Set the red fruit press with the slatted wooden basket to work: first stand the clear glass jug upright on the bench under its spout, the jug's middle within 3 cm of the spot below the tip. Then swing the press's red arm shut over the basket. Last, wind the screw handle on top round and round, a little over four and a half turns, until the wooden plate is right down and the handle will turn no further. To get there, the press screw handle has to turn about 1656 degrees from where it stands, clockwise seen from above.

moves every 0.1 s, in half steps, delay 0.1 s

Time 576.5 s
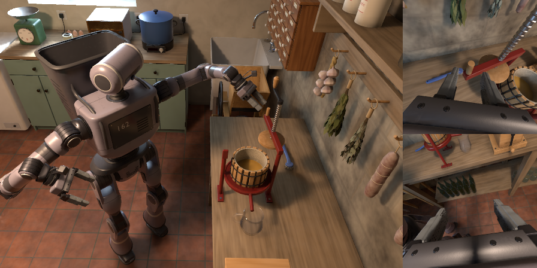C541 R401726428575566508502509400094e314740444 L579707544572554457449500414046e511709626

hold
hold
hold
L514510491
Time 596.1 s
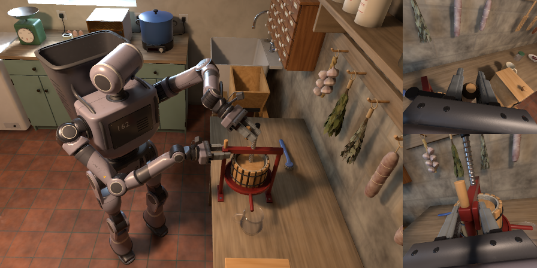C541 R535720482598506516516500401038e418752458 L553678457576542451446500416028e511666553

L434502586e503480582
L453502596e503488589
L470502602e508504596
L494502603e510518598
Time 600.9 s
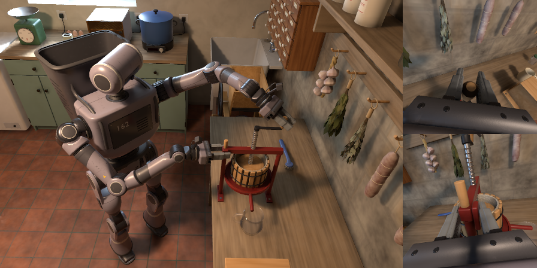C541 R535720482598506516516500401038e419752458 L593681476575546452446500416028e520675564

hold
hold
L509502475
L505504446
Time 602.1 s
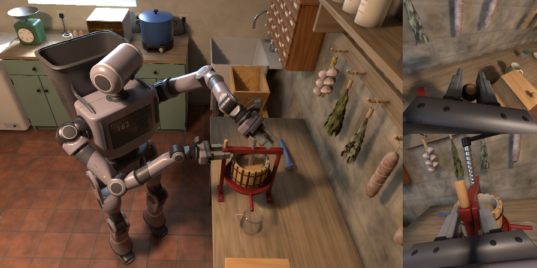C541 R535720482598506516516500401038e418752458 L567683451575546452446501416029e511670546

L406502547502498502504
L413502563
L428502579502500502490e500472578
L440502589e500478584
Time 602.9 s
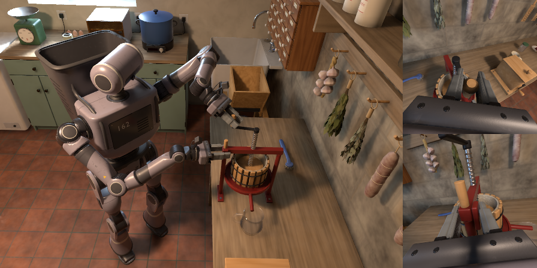C541 R535720482598506517517500401038e418752458 L542685484574548452446500416028e513662579

L548502590
L572502575502498500490
L593502551502498500504e522556540
L607502527e520542512
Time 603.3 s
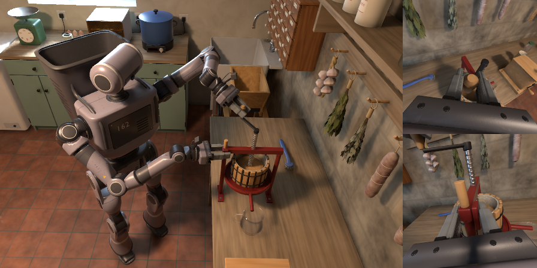C541 R535720482598506517517500401038e418752458 L554686501573549452445500416029e516671597

L613502500e515518487
L605502476e514502462
L598504454500498500500e513492437
L587504437e512488417
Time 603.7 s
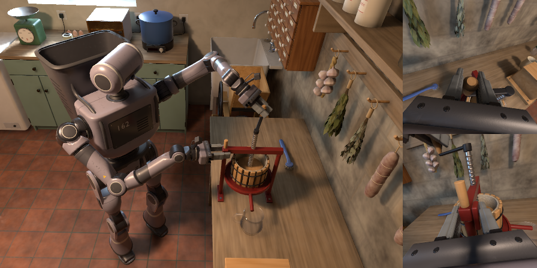C541 R535720482598506517517500401038e418752458 L578686500573549453446500416028e519677595

L572504421500500500500e509490402
L559504408
L540504400
L520504396500500500500
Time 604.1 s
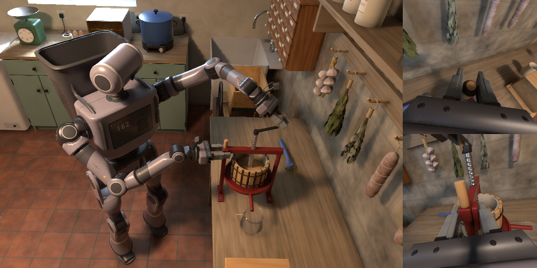C541 R535720482598506516516500401038e418752458 L592687482573550453446500416029e521675574

L496504397
L472504400500498500500
L448504411
L424504424
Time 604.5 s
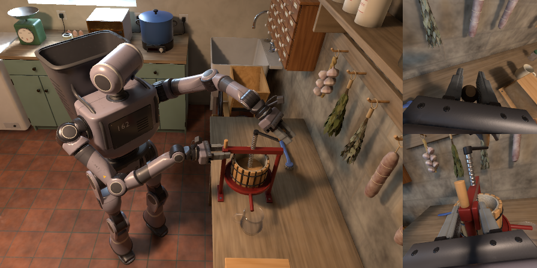C541 R535720482598506516516500401038e418752458 L589687460573550453446500416029e517677550

L407504449502500500490
L396504471
L389502494500500502504e486456528
L383502514500500502500
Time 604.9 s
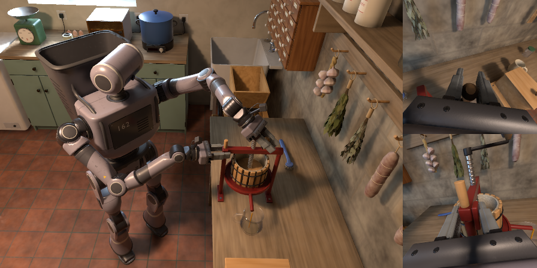C541 R535720482598506516517500401038e418753458 L570688451573550454446501416028e512673545

L391502540
L399502560
L415502580
L431502594e500474586
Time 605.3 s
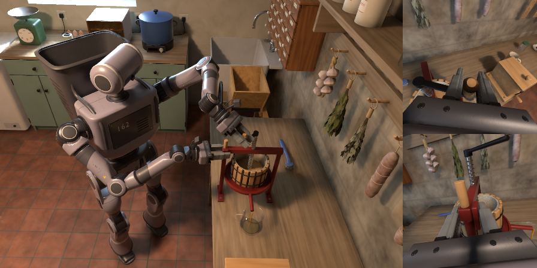C541 R535720482598506517517500401038e418752458 L549689460572550453445500416029e511665556

L454502609
L477502616
L507502620500496502490
L534502618500494502504
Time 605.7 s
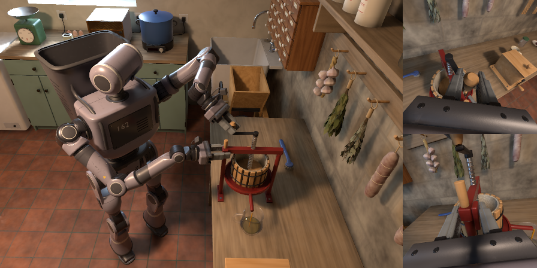C541 R535720482598506517517500401038e419752458 L539690480572551452444501417028e513662575

L567502607500494502504
L591502591
L615504566
L629506538
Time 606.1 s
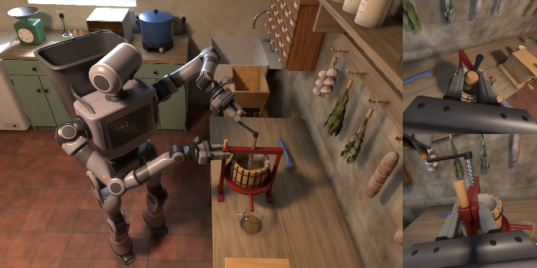C541 R535720482598506516516500401036e419752458 L550690500572551452444500417028e516672596

L629508511500494502504
L623510488500496500490
L614510463500498498494
L604510445
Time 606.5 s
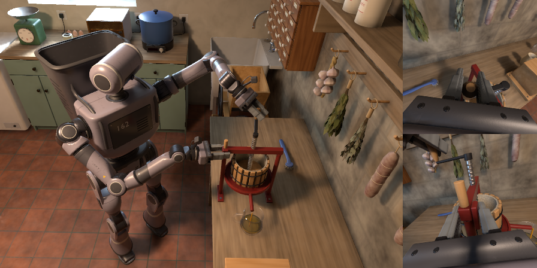C541 R535720482599506516516500401036e418752458 L572690501572551453445500416029e519677596

L588508423500500500500
L570508405
L545508387e498494377
L520508378
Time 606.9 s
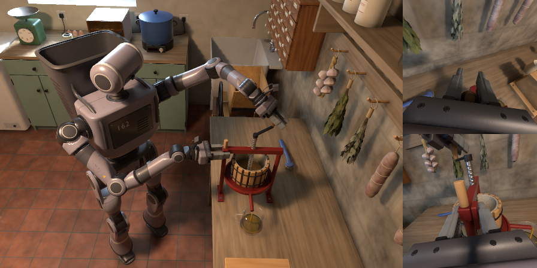C541 R535720482599506516516500401036e418753458 L593691487572552454447500415028e522677578

L491508381
L470508393
L459504413500498498504
L457502433500500500504
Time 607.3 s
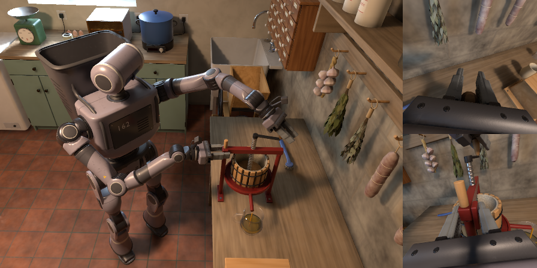C541 R535720482599506516516500401036e418753458 L595693467572551454446500416028e520678555

L463500455500500500500
L471500471500498500504
L483498484
hold
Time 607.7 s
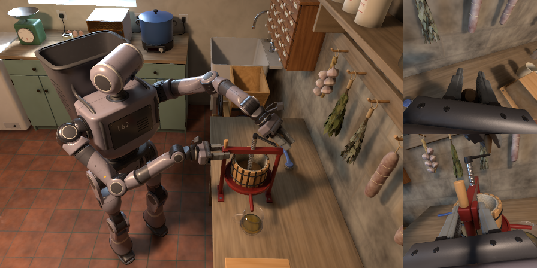C541 R535720482599506516516500401036e418753458 L591693460573551454446501416029e517678547

hold
hold
hold
hold
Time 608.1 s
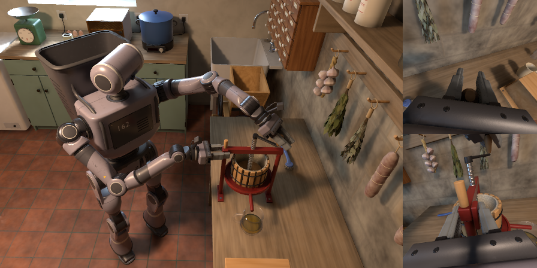C541 R535720482599506516516500401036e418753458 L591693460573551454447501416028e517678547

hold
hold
hold
hold
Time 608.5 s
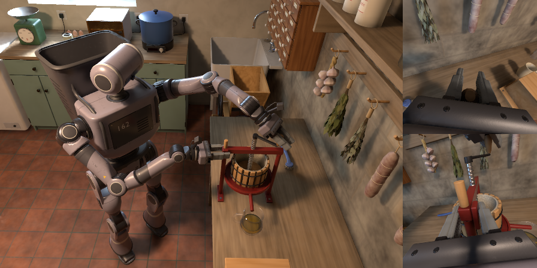C541 R535720482599506516516500401036e418753458 L591693460573551454447501416028e517678547

hold
hold
hold
hold
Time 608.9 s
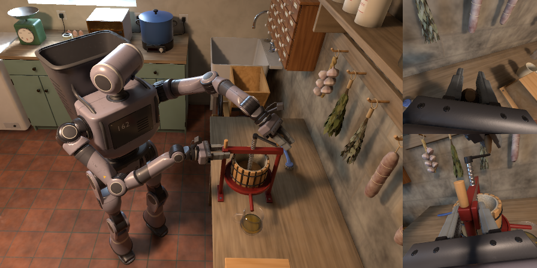C541 R535720482599506516516500401036e418753458 L591693460573551454447501416028e517678547

hold
hold
hold
hold
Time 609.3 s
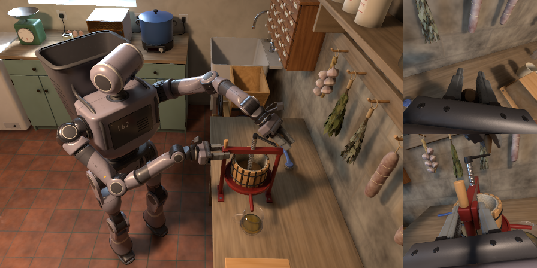C541 R535720482599506516516500401036e418753458 L591693460573551454447501416028e517678547

hold
hold
hold
hold
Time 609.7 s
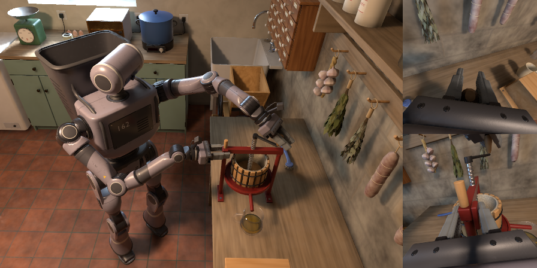C541 R535720482599506516516500401036e418753458 L591693460573551454447501416028e517678547

hold
hold
hold
hold
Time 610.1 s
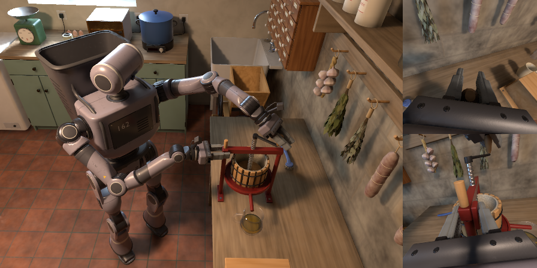C541 R535720482599506516516500401036e418753458 L591693460573551454447501416028e517678547

hold
hold
hold
hold
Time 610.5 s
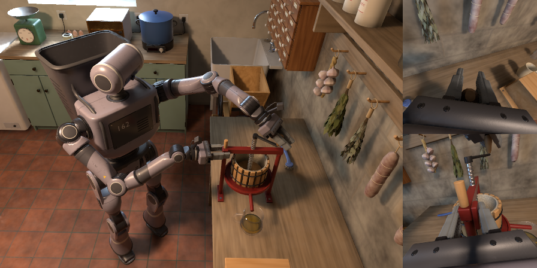C541 R535720482599506516516500401036e418753458 L591693460573551454447500416028e517678547

hold
hold
R502500500500498500528 L490498492500502500532
R500500500 L490496498
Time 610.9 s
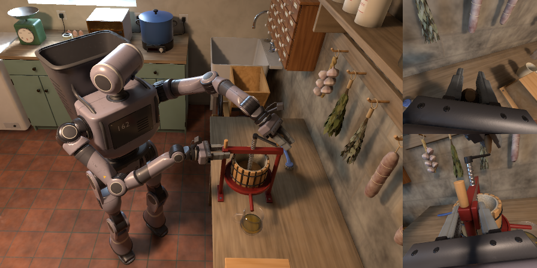C541 R535720482599506516516500401036e418753458 L591693460573551454446501416028e517678547

R480500496 L480484506
R455500492500498500540 L464466517500500500540
R422500483500498502540 L444446531498498500540
R407498478499498504538 L437442538500498500527
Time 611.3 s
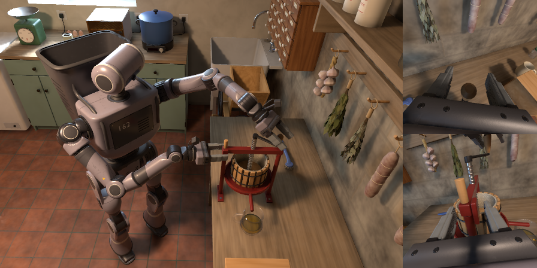C541 R529720481599506516516500401071e416755457 L586688462572551454446500416076e517676551

R416506474497498512500e445514451 L442460551
R413510467498500520500e445502443 L438468560
R408506464497500522500 L427466564
R411504465496500520500 L423466563e488474575
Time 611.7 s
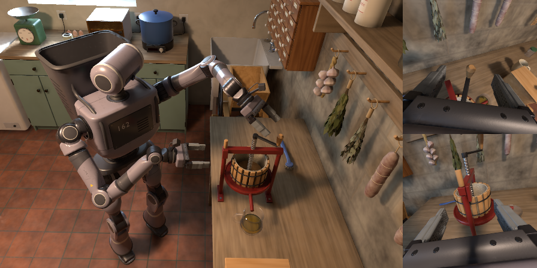C541 R509721474597516516516500401094e404759447 L571679474573551454446500416094e516668565

R435504472497500516500 L430472561500500500500e485478568
R457504481499500512500 L436474558e487486561
R478502489 L449480546e490492545
L465488529e492494529
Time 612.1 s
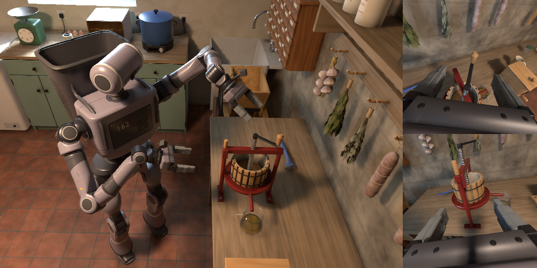C541 R495722469595526515516500401094e395757439 L556673487573550454446500416094e513663580

R500502498 L484494515
L497498505
hold
hold
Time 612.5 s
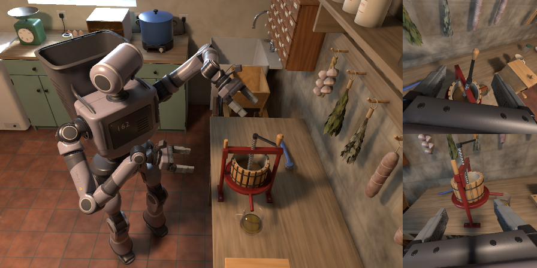C541 R495722469595527515516500401094e394757438 L553672490573551454446500416094e512662584

hold
hold
hold
hold
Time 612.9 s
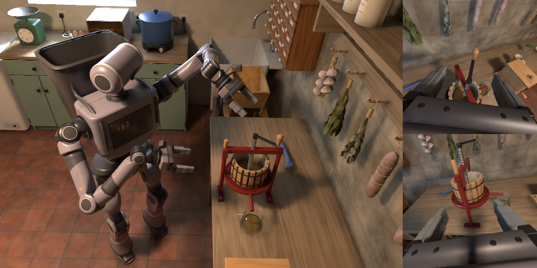C541 R495722468595527515516500401094e394757438 L553671490573551454446500416094e512662584

hold
hold
hold
hold
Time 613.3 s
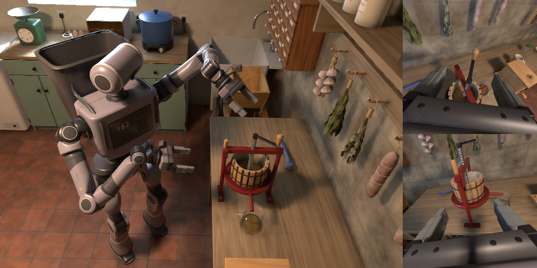C541 R495722468595527515516500401094e394757438 L553672489573551454446500416094e512662584

hold
hold
hold
hold
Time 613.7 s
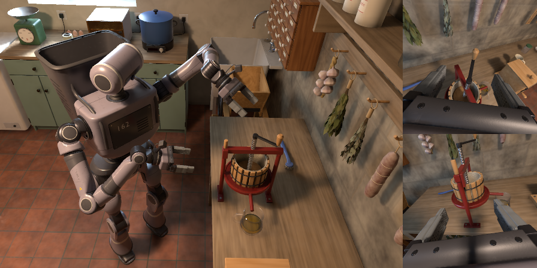C541 R495722469595527515516500401094e394757438 L553672489573551454446500416094e512662584

hold
